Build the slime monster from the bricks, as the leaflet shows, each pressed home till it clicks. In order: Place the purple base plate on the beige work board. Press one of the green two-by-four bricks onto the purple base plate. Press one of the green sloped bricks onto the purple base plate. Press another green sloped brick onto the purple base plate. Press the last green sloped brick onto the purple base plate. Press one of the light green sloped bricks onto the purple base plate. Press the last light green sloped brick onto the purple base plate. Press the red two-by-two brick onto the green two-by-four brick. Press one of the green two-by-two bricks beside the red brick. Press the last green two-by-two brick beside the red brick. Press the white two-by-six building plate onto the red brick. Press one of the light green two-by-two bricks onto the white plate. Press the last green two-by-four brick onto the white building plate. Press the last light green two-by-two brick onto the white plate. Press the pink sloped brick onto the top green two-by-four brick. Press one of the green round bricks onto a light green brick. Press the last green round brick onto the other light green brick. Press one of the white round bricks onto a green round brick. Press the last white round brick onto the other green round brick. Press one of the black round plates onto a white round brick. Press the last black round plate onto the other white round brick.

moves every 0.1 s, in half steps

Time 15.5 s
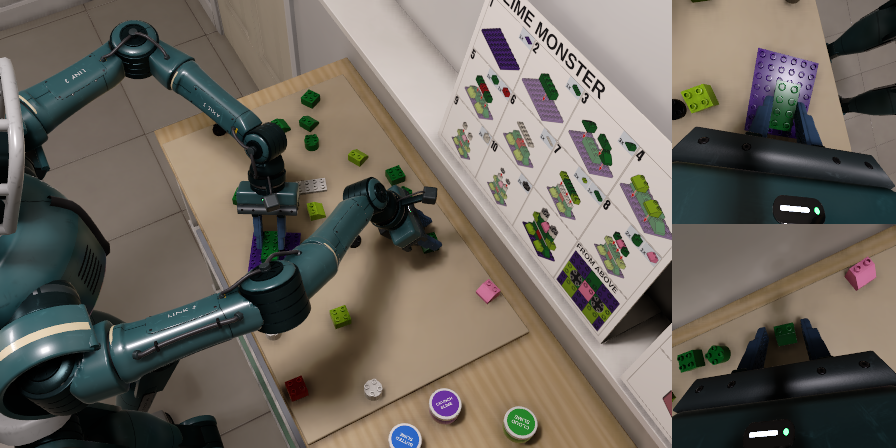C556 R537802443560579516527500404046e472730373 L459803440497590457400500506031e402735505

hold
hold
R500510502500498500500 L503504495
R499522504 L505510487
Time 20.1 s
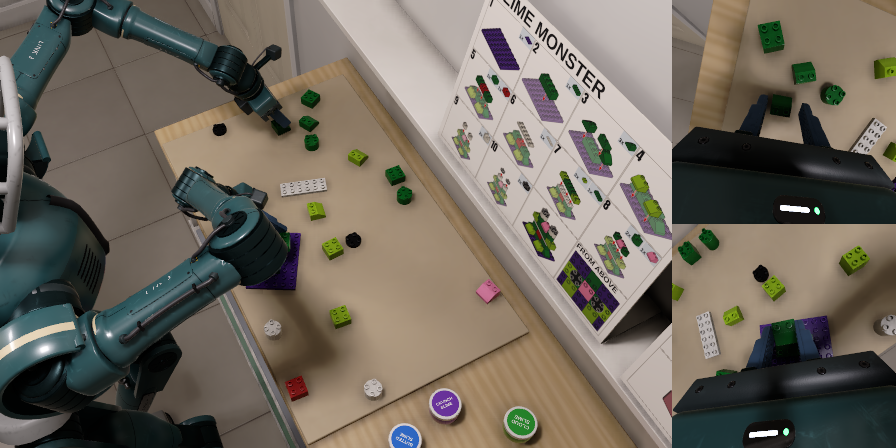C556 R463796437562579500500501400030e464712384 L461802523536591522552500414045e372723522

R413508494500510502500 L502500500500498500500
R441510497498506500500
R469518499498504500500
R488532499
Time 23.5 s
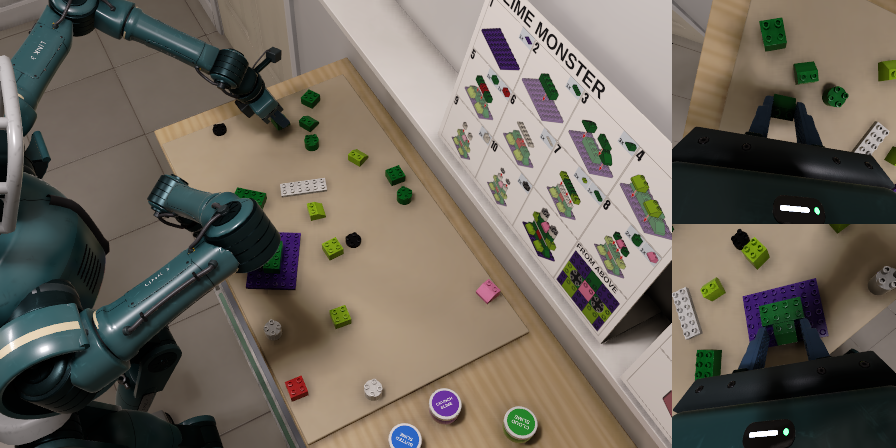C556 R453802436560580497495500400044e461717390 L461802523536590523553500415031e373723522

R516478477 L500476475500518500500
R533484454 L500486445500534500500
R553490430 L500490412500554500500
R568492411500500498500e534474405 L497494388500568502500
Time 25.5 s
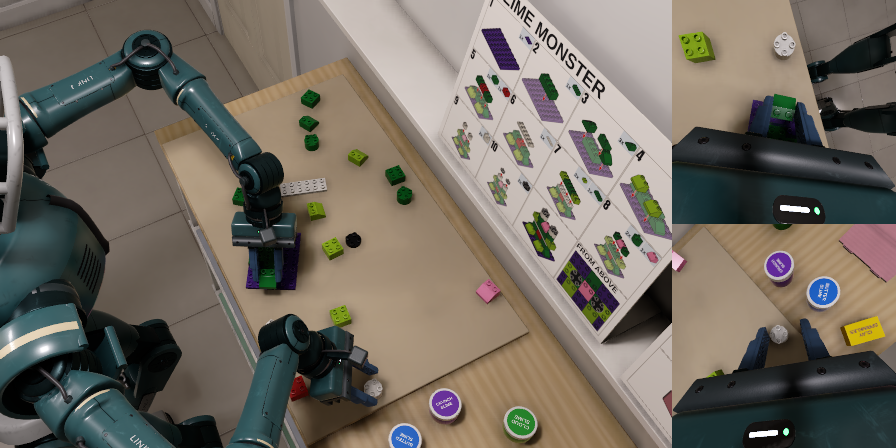C556 R506797365560580496494499400044e458728297 L459801420498591458400500505031e410733495

L500516502500500500500
hold
hold
L502506509
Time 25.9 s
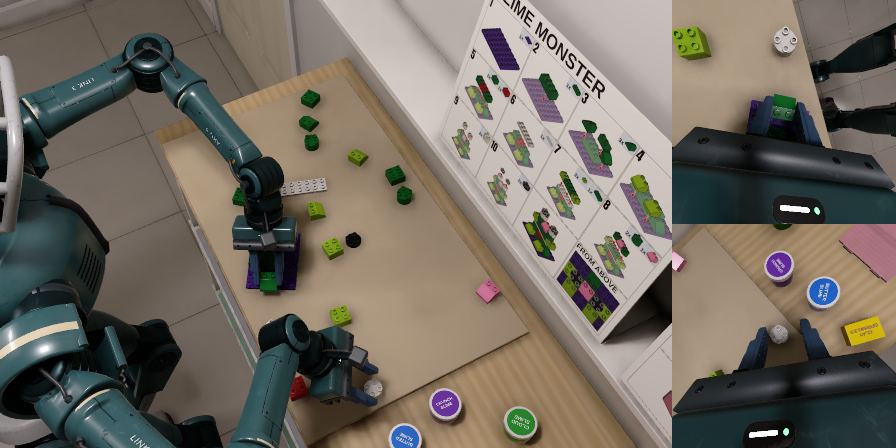C556 R506797365560580496494499400044e458728297 L459803420498591458400500505031e410734495

L504510519
L503514523
L502514519500500502500
L495510511
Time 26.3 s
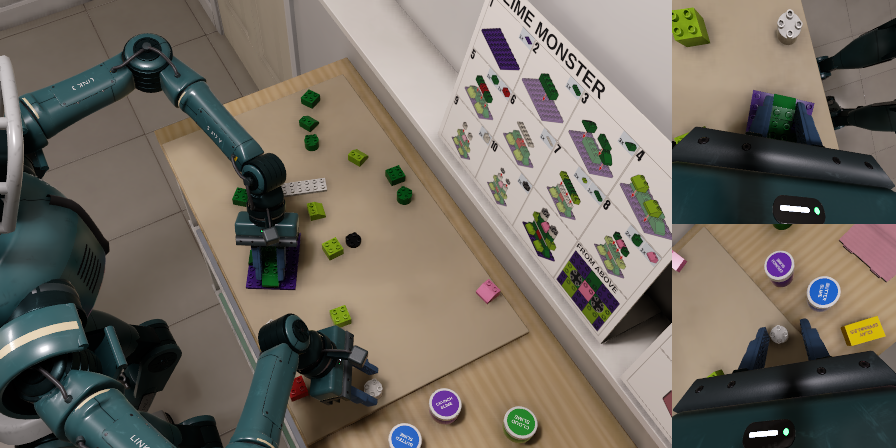C556 R506797365560580496494499400044e458728297 L460805424497590457400500505031e409736497

L491508504
L494516501
L498522500
L498522500
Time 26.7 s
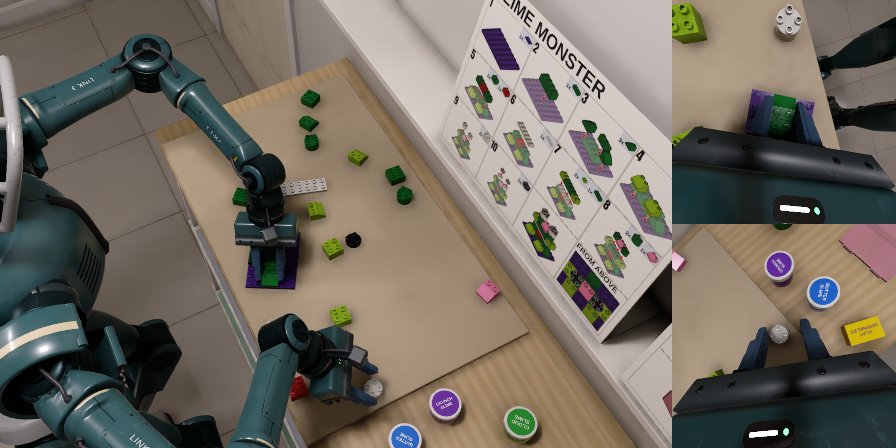C556 R506796365560580496494499400044e458728297 L459806425498590457400500505031e408737497

L498520500
L498512498
R502502500 L500504498
L500502498
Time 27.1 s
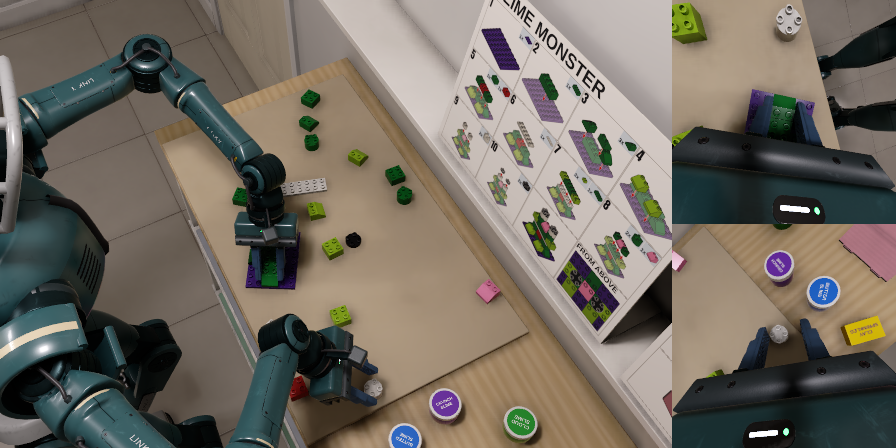C556 R506797365560580496494499400044e458728297 L459806425498590457400500506031e408737497

hold
hold
L500502498500500500514
hold
hold
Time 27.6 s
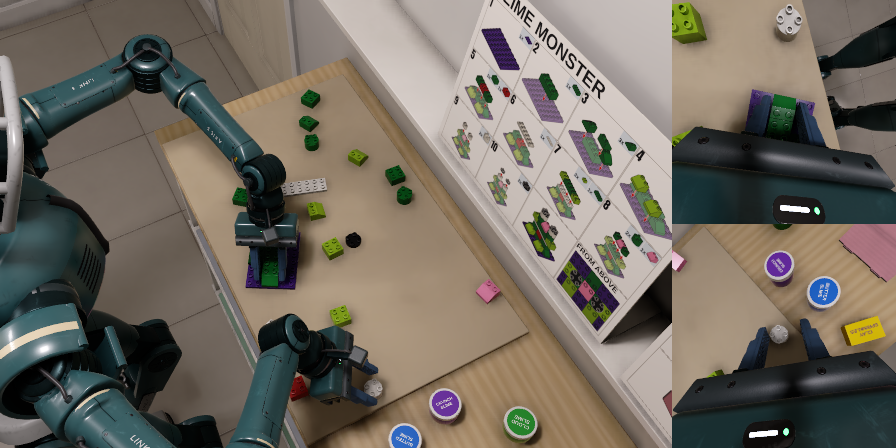C556 R506797365560580496494499400044e458728297 L459806425497590457400500506041e408737497

hold
L500496500
L500488500
L500478500
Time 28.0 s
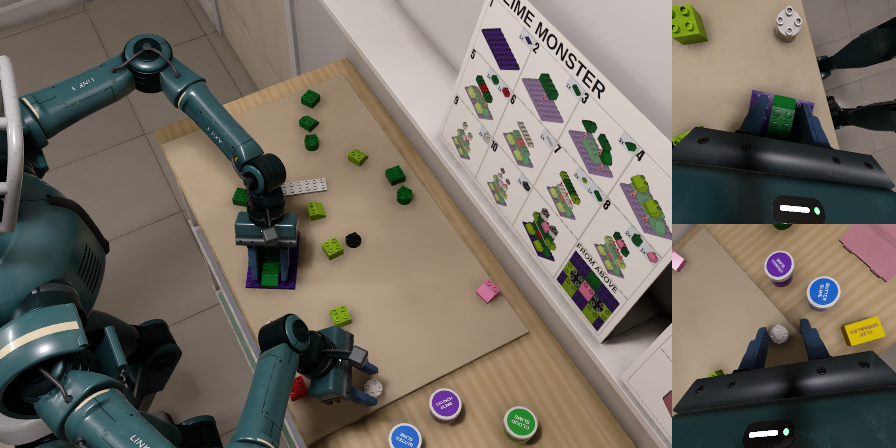C556 R506797365560580496494499400044e458728297 L459805424497590457400500506045e408736497

L500470500
L502472509500494500500
L504482526500480500500e486478517
L510490556500460500500
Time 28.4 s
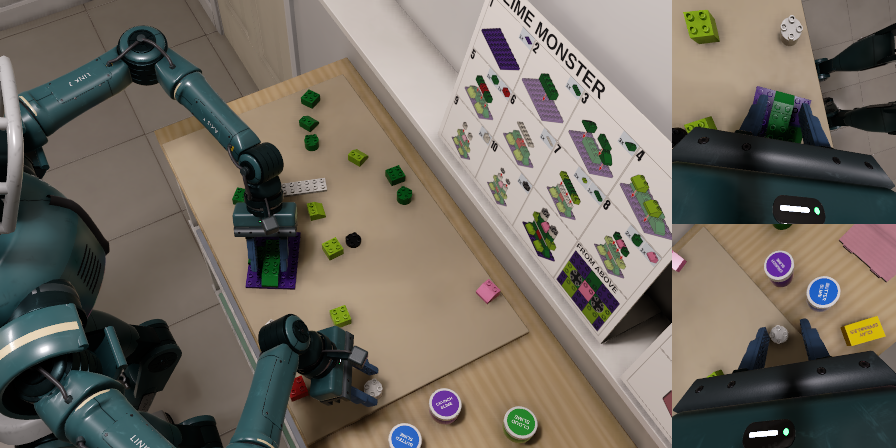C556 R506797365560580496494499400044e458728297 L460800427501591457400500498045e406732500

L515494588500438500500
L520496609500422500500
R500500500 L522498620500414500500
L521500622500412500500
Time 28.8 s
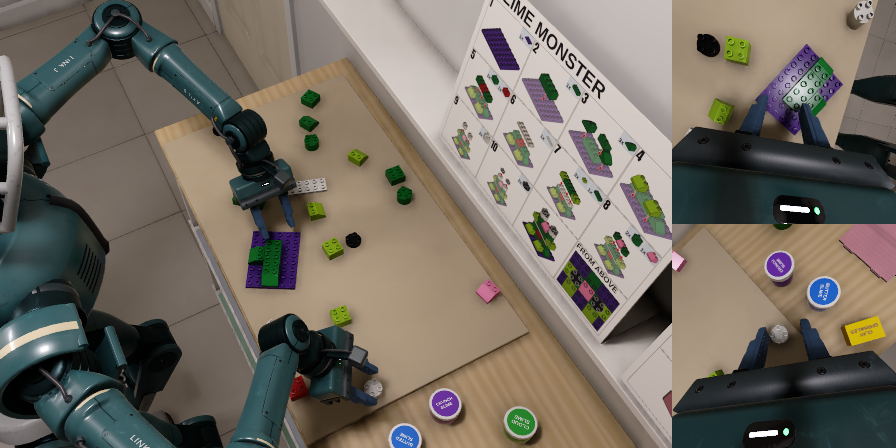C556 R506797365560580496494499400044e458729297 L464799450523590464416500445045e393727511

L521502624500410500500e453464526
L523502624502410502500e465468517
L523500624502410502500e475478511
L523502624500410500500e484486507
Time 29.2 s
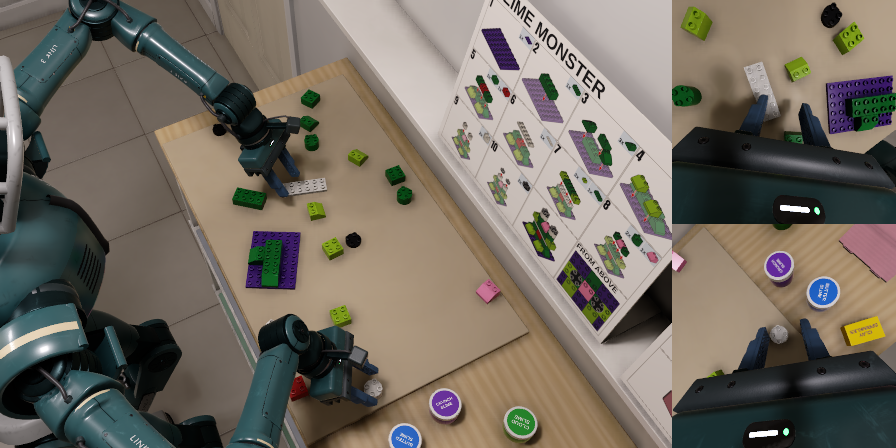C556 R506797365560580496494499400044e458729297 L468799478540591487470500405045e385720516

L523502622500410500500e494488501
L522504626502408500500
L523504624502408500500
L521504616500414500500
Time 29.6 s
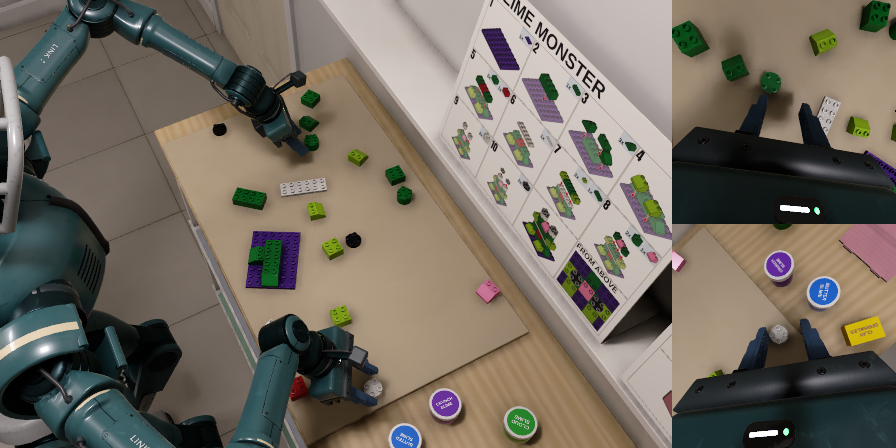C556 R506797365560580496494499400044e458729297 L473800506539591516538500408045e386720515

L519506605500422500500
L514508583502438500500
L510510554502458500500
L506510528500478500500
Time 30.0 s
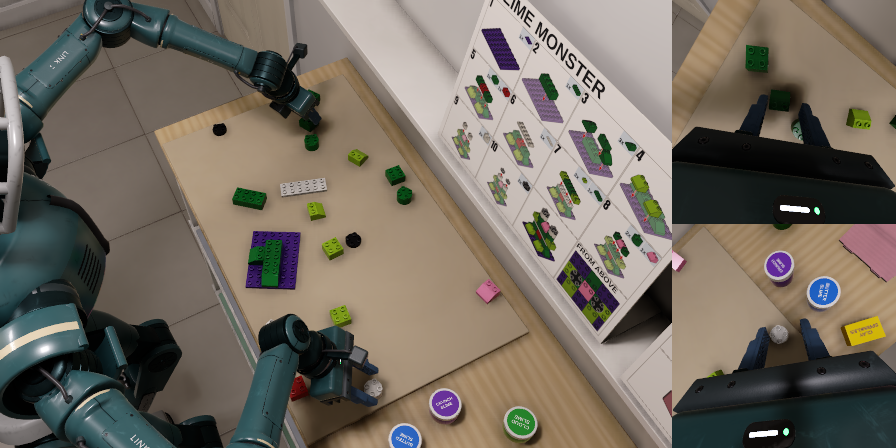C556 R506797365560580496494499400044e458729297 L476801524527591532576500435045e392723512

L502504509500492500500
hold
hold
L500500500
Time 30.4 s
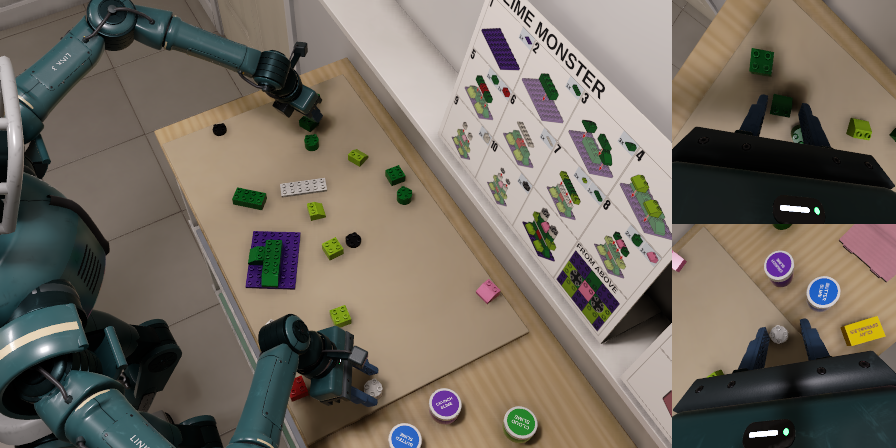C556 R506797365560580496494499400044e458729297 L476802525526591533579500438045e393724511

L500506500
L500516502
L500524502
L500526500
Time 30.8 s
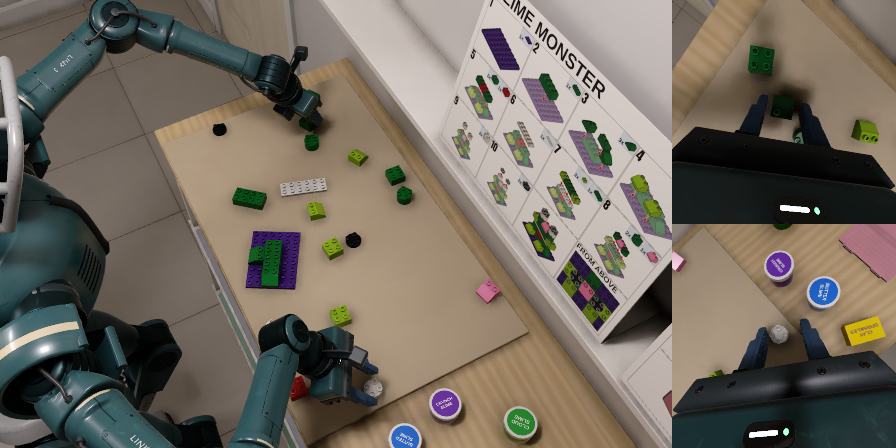C556 R506797365560580496494499400044e458729297 L476805526526591533579500438045e393725511

L500520498
L500512498
L500504500500500500474
L500502500
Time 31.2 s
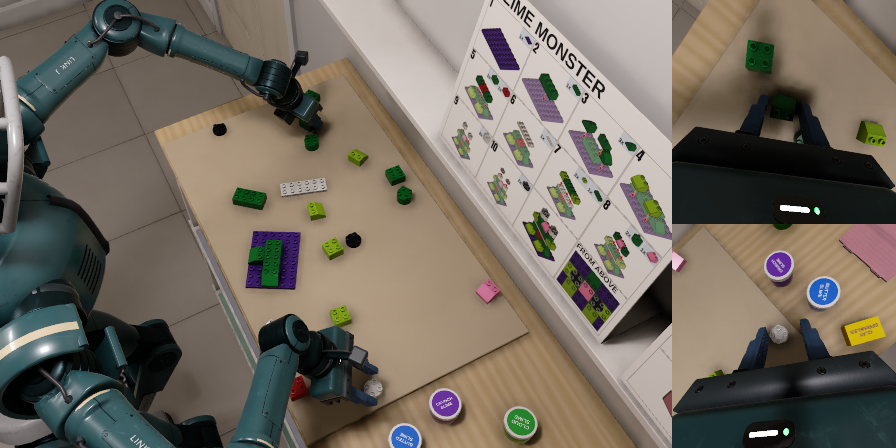C556 R506797365560580496494499400044e458729297 L476808526526591533579500438039e394727511

hold
hold
hold
hold
L500494500
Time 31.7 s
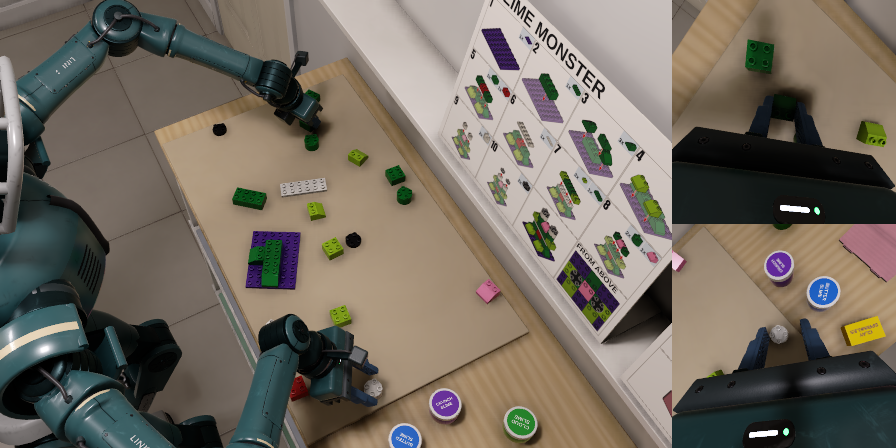C556 R506797365560580496494499400044e458729297 L476808526526591533579500438031e394727511

L500482500
L500470500
L500460500
L498462491500498500500
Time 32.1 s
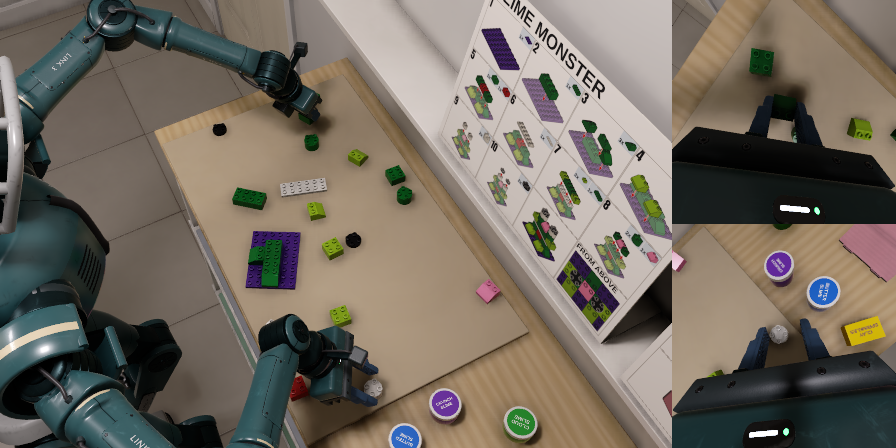C556 R506797365560580496494499400044e458729297 L476801525526591533579500438031e393724512

L494474474500494500500
L487488448500486500500
L482494416500478500500
L477496394500474500500
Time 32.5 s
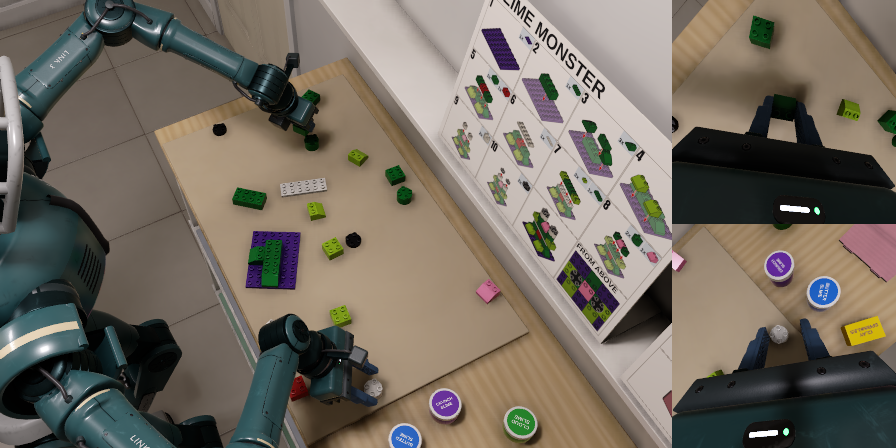C556 R506797365560580496494499400044e458729297 L473798511522591536586500449031e394720510

L475498384500472500500
L474500381500470502500
L472500379500470502500e547486449
L472502379500470500500e551488440
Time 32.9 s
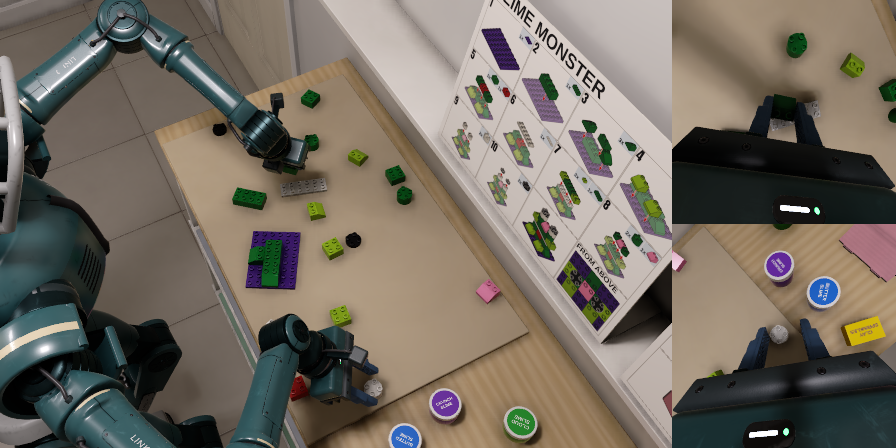C556 R506797365560580496494499400044e458729297 L467798484513590540595500469031e403716501

L472504379500468500500
L474504383498470500500
L477504394498474500500
L482506418500480502500
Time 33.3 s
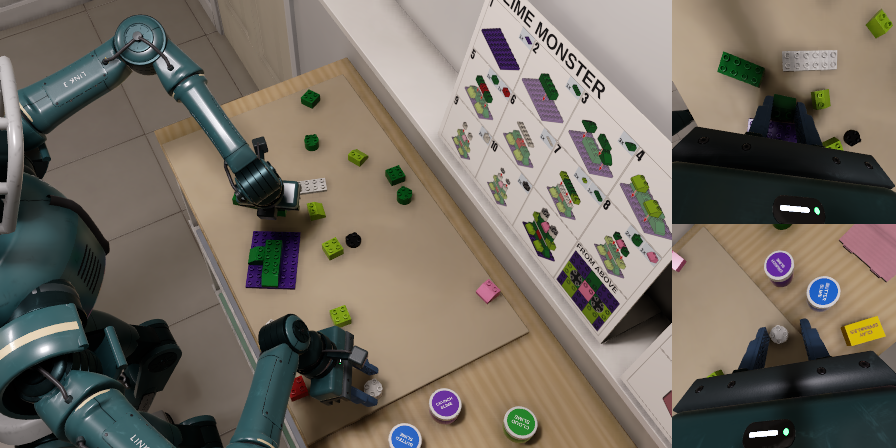C556 R506797365560580496494499400044e458729297 L462798459505591542599500490031e413716487

L489510448500486502500
L494516472498492500500
L498522489
L500518498
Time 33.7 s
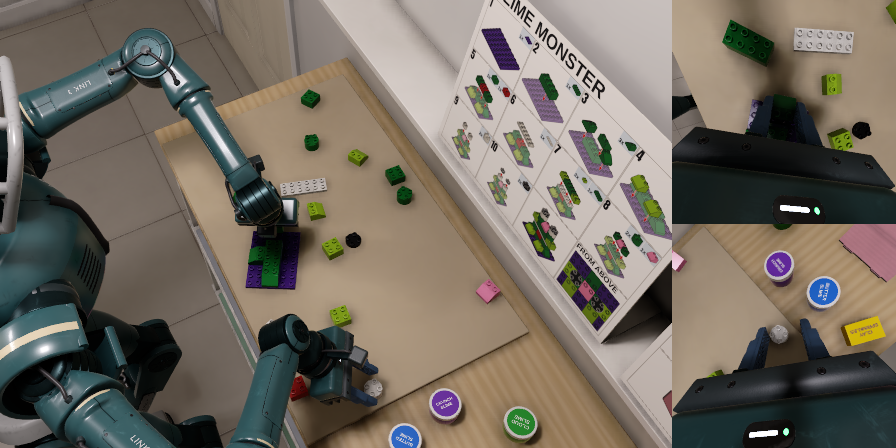C556 R506797365560580496494499400044e458729297 L461802454502591542600500495031e416719482

hold
L500502500
hold
hold
L500506492
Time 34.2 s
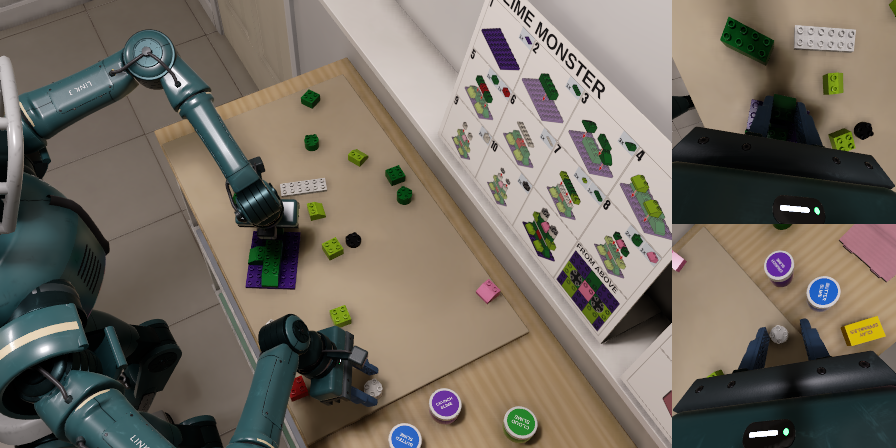C556 R506797365560580496494499400044e458729297 L461803454502591542600500495031e416720482

L498512483
L495514478500502500500
L496514481
L502510490
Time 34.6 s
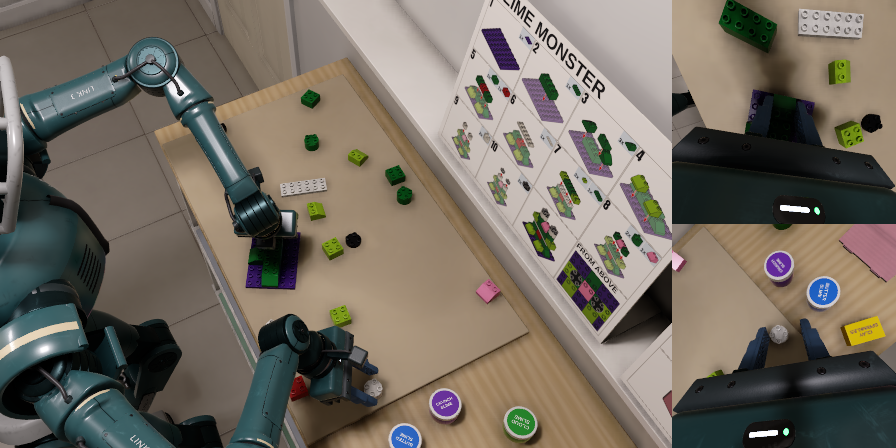C556 R506797365560580496494499400044e458729297 L461806450503591542600500494031e418722479

L507508497498500500500
L503514503
L499520504498500500500
L497520503
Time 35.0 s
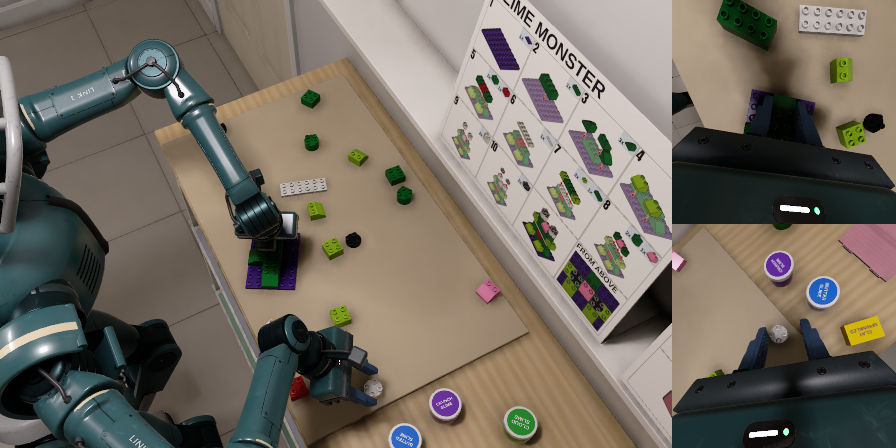C556 R506797364560580496494500400044e458729297 L461806450503591542600500494031e418722479

L497518503
L497512503
L499504504
hold
L499502504
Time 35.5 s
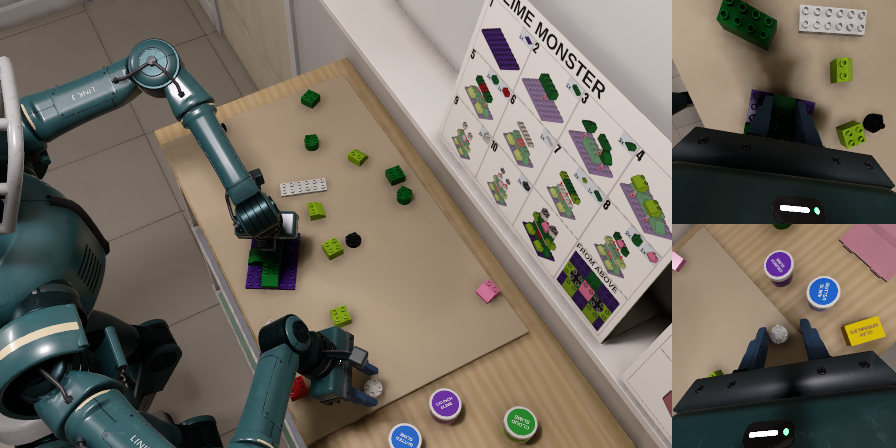C556 R506797365560580496494499400044e458729297 L461806450503591541600500494031e418722479

L499502504500500500500
hold
L500502502500500500514
hold
hold
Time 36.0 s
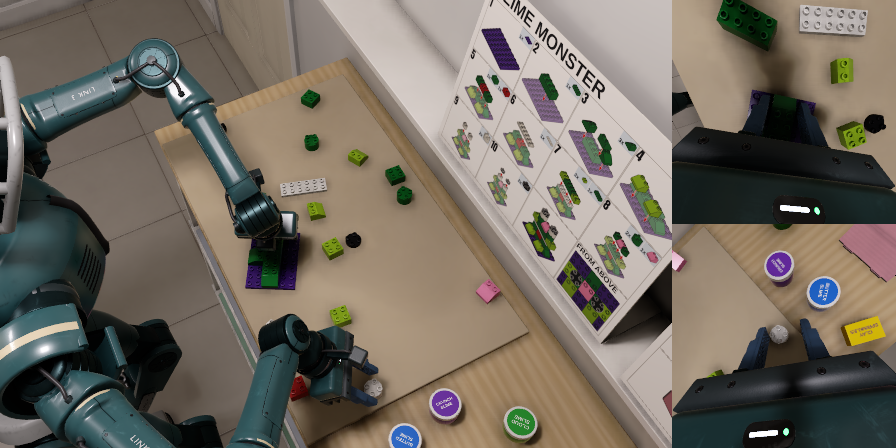C556 R506797365560580496494499400044e458729297 L461807450503591541600500494044e418722479

hold
hold
L500492500
R499500504 L500482500
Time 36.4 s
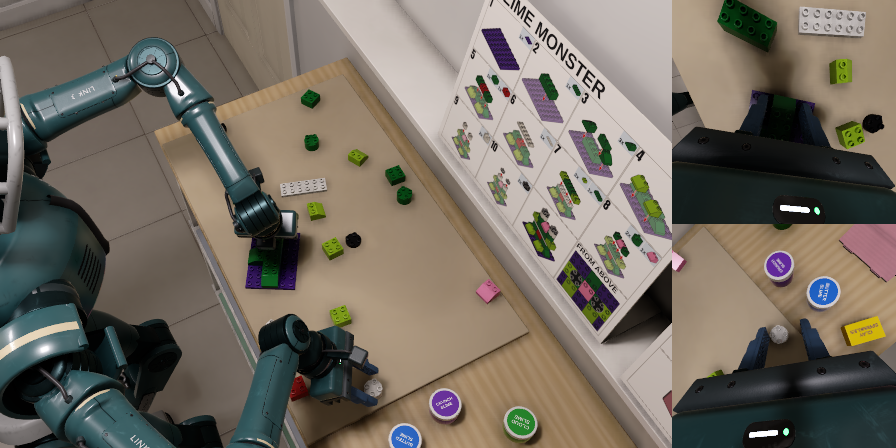C556 R506797365560580496494499400044e458729297 L461805450503591541600500494045e418722480

R496496518500498500500 L500474500
R491494539500496502500 L499470504
R484496570501492504500 L496472518
R477500599501490506500e552480586 L491480537
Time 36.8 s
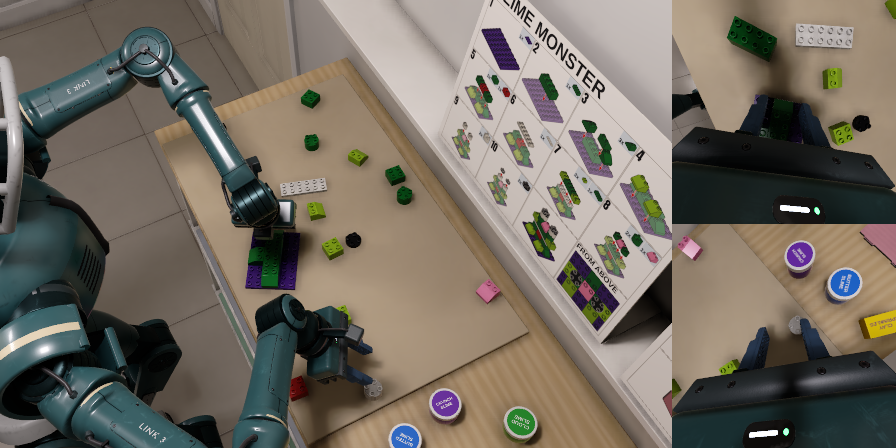C556 R504796373559581498498500400044e463727304 L460800452503591541600500494045e416718482

R471504616500490508500e555480601 L485486566
R470502622500490508500e548486612 L479490592
R467504624500488508500e538494611 L475492607
R469504624501488506500e528500611 L474492613e438482572
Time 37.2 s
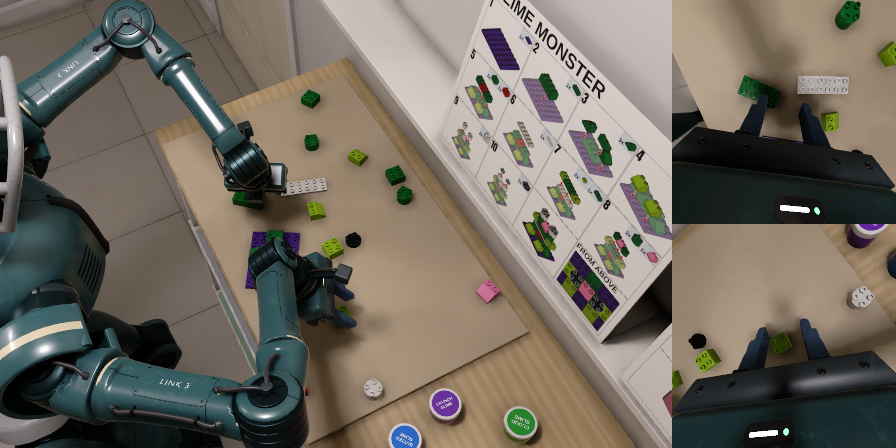C556 R496797403553585503507499400044e474724328 L455797474503591541600500494045e407715495

R470506622501488506500e518504611 L472494613e436484565
R470506622500488508500e509506611 L472494613
R470506622500488508500e500506607 L472494615
R470506622500488508500 L472496613
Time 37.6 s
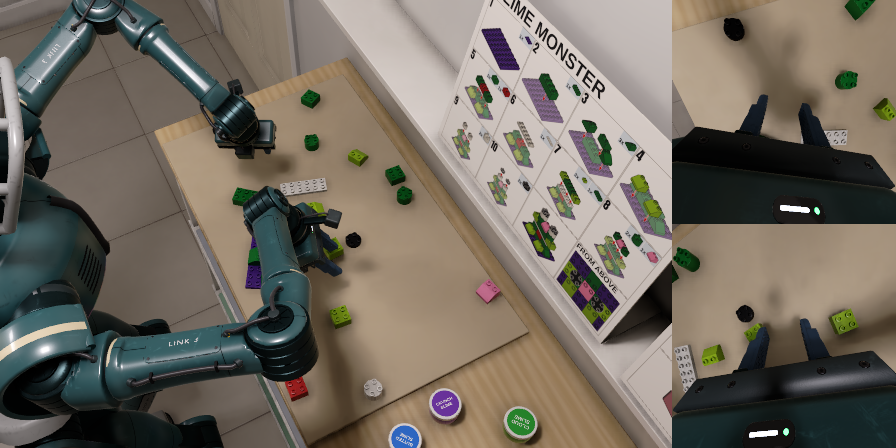C556 R490798431548587507516499401044e476725354 L448796499503591541600500494045e391712509

R470506622500488508500 L476498603e435524551
R470506620501488506500 L479498590
R472510611501488506500 L483502566
R476512595499490506500 L491504539
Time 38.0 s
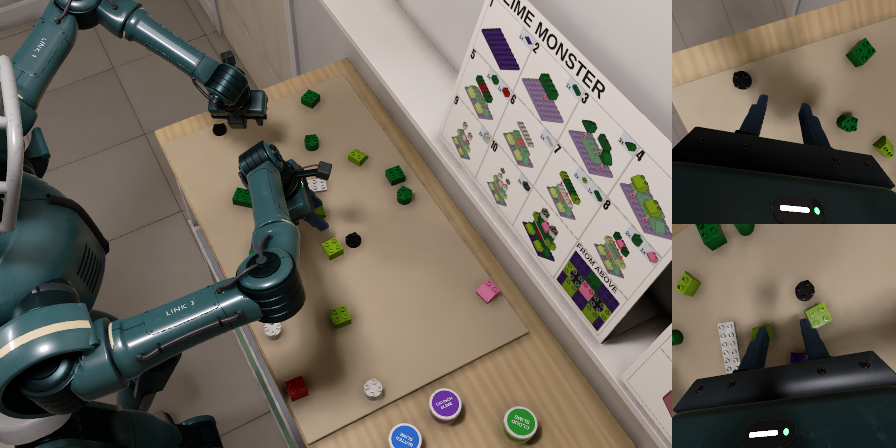C556 R483800456542590510524500403044e471729377 L444796516503591541600500494045e379716518

R485512566499494504500 L498502516
R491514539502496502500 L499502504
R498508518
hold
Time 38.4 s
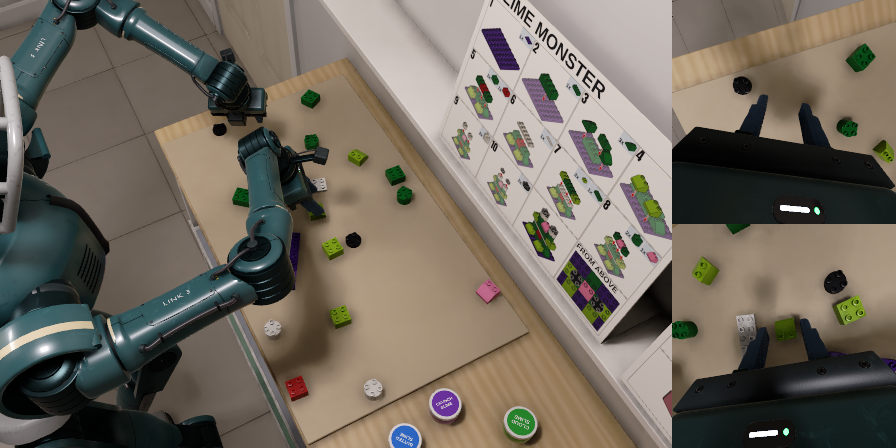C556 R481802464541591511526500404044e466733386 L444796517503591541600500494045e378717519

hold
hold
hold
R502510500
R502520500
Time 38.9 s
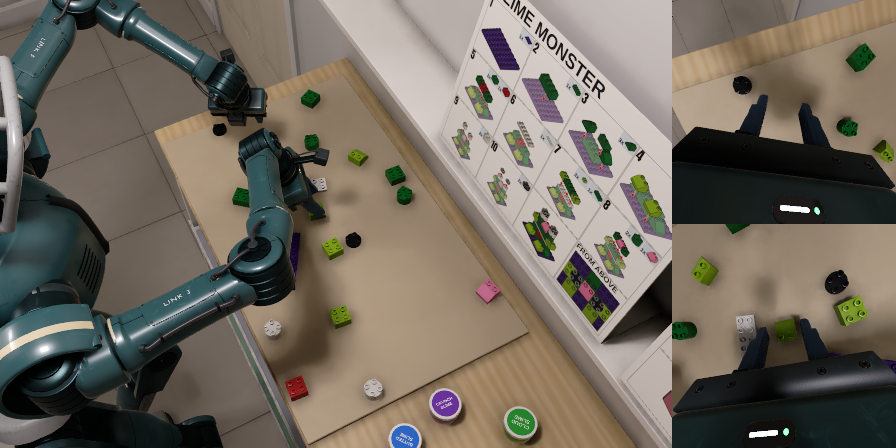C556 R481803464541591512526500404044e466733386 L444796517503591541600500494045e378717518

R500526500
R500524500
R500516500
R500508500500500500474
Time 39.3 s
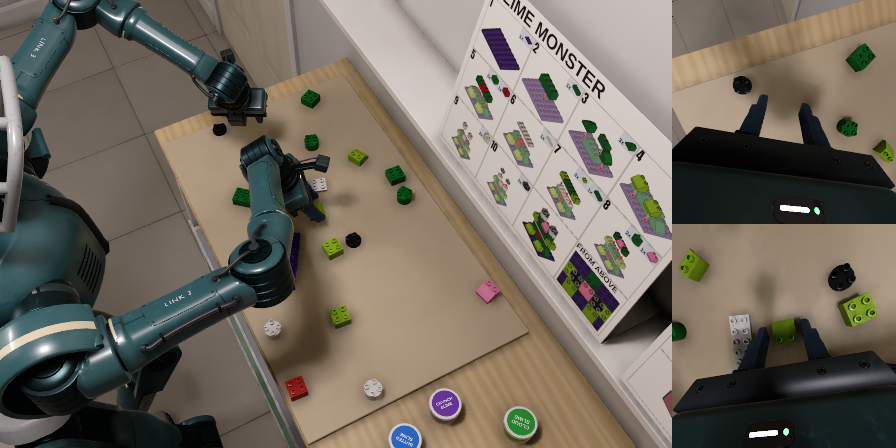C556 R481808464541591511526500404044e466736386 L444796517503591541600500494045e378717519

hold
hold
hold
R500498500
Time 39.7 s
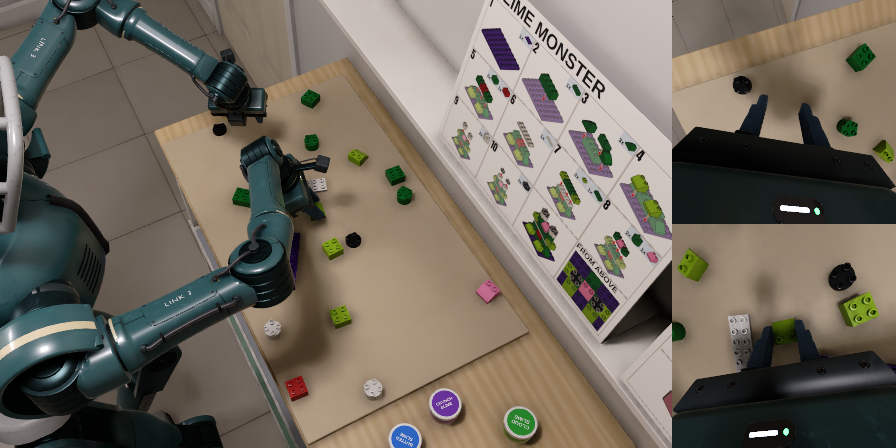C556 R481808464541591511526500404030e466736386 L444796517503591541600500494045e378717518

R500490500
R500478500
R500466500
R497462493500502500500
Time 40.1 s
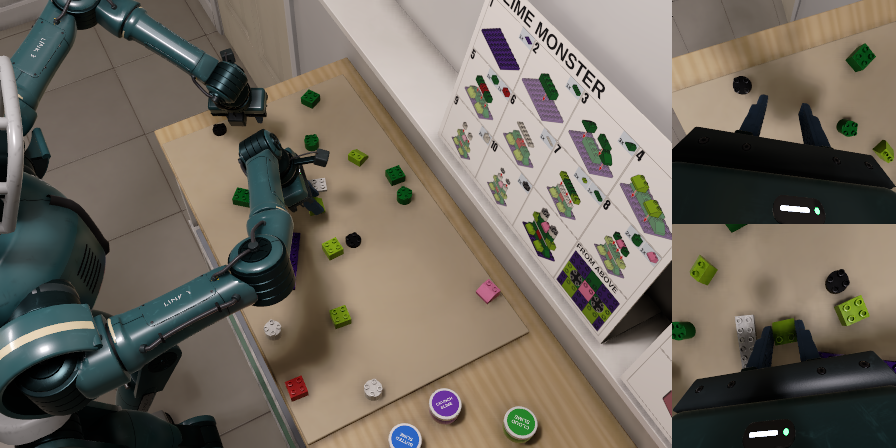C556 R481802464541591511526500403030e466734386 L444796517503591541600500494045e378717518

R482468453498520500500
R468482415500538500500
R464498406500542500500
R468512417498536502500
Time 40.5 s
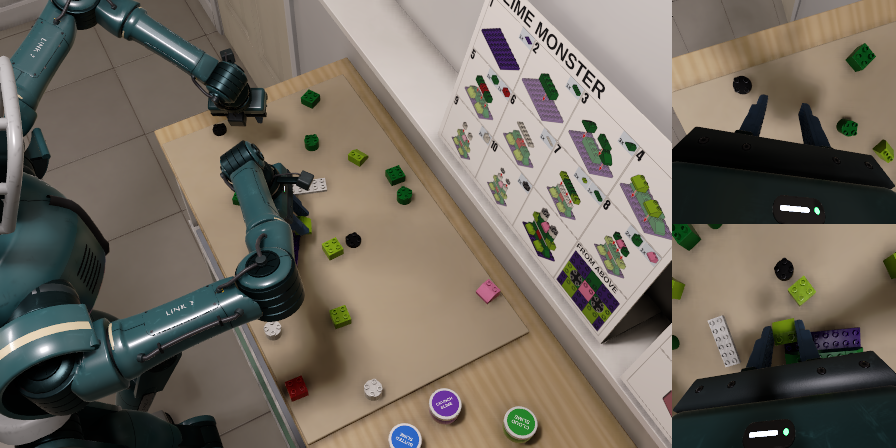C556 R475800447542591501501501400030e470729378 L444796517503591541600500494045e378717519

R483520451498522500500
R494524482
R498516498
hold
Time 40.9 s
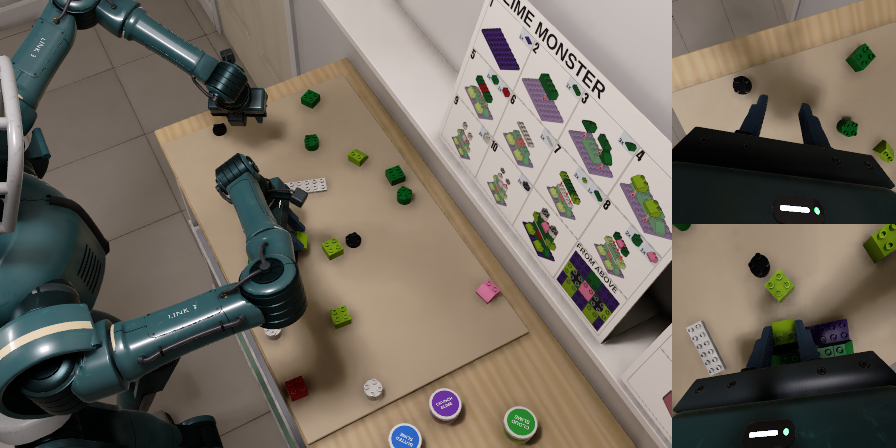C556 R473803443543590498495500400030e471731375 L444796517503591541600500494045e378717518

hold
Re500496500
hold
R500502500
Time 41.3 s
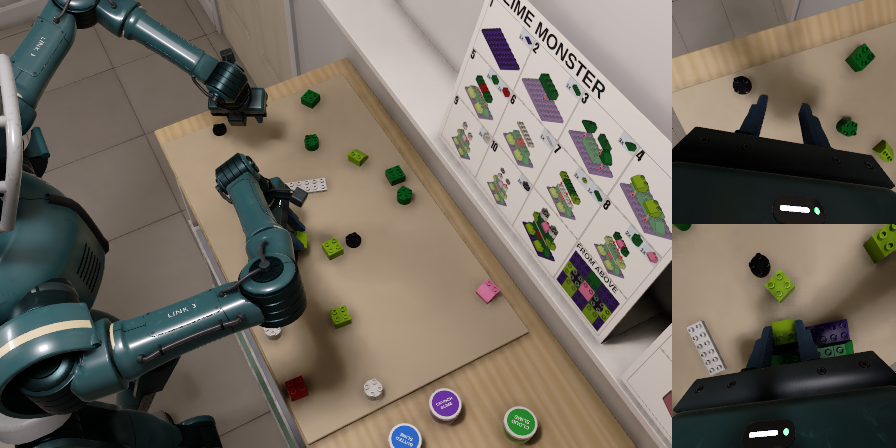C556 R473803443543590498495500400030e471731376 L444796517503591541600500494045e378716518

hold
hold
R489504502 L518496494500504500500
R480510506 L542494489500512500500
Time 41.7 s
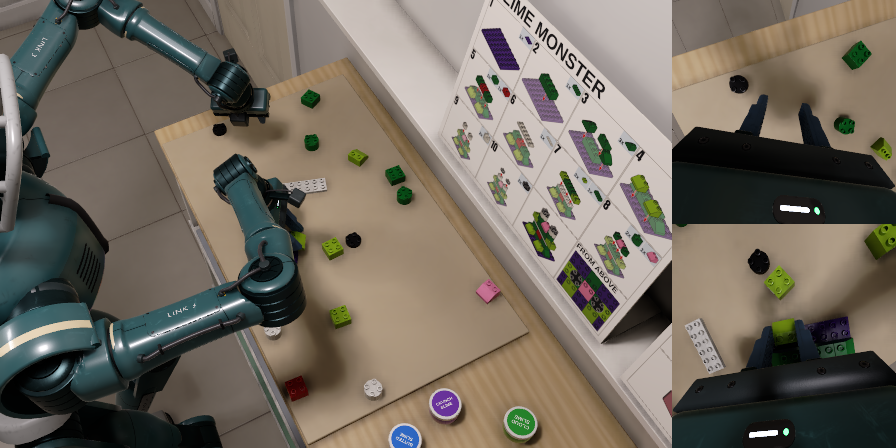C556 R472804443543590498495500400030e471731376 L446796516504591541600500491045e379716518

R478514505 L572498480500522500500
R481514504 L599502471500528500500
R489510495 L615506465500534500500
R494512488 L622508462500536498500
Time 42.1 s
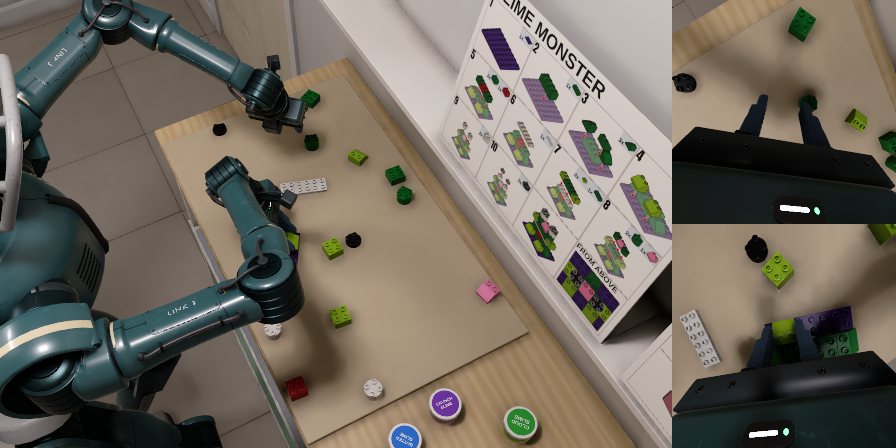C556 R469806443543590498495500400030e470732378 L469797510513591539595500469045e393719510

R500518492 L623510463500536498500
R502522498 L623510463500538498500
R502522498497500503500 L614512467500534498500
R502522498 L598514473500530498500
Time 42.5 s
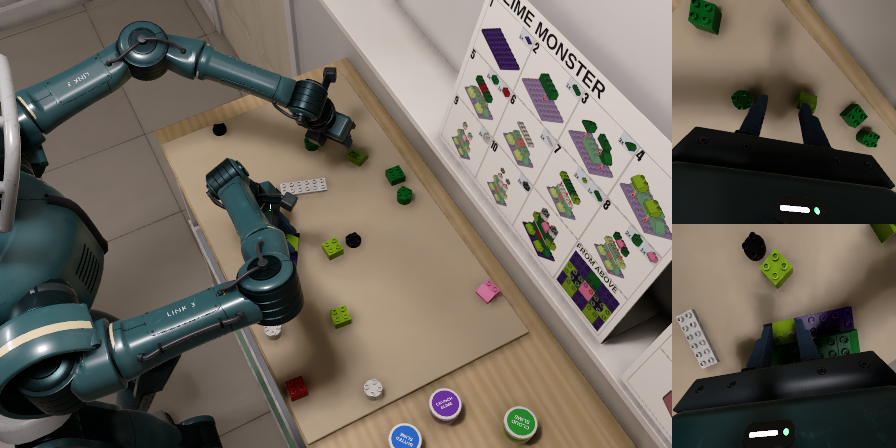C556 R469806443543590498495500400030e470733378 L494799503523591535584500445045e409728496

R502514498 L572520482500522500500
R502506498500500502500 L545520490500512500500
R502504500 L521512497500506498500
L506504501
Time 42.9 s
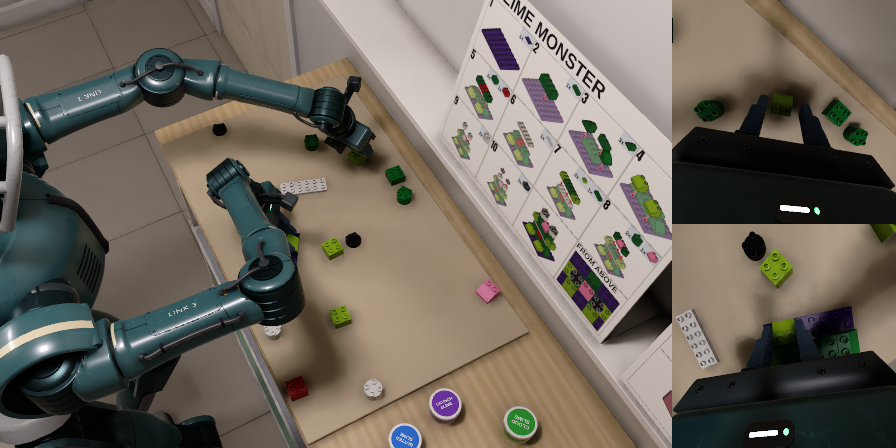C556 R469806443542591498495500400030e470733378 L503802501526591533579500438045e416734486

hold
hold
R500500500500500500500
L500500500
hold
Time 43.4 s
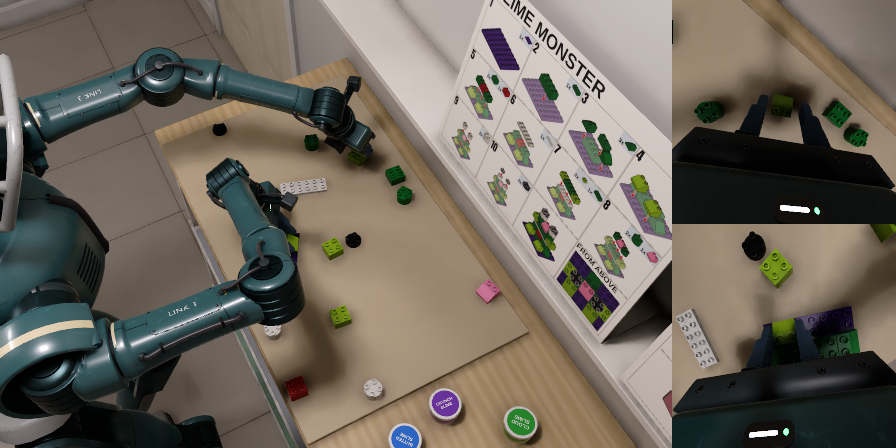C556 R469806443543590498495500400030e470733378 L503802501526591533579500438045e416734486

hold
R502500500500500500514
hold
hold
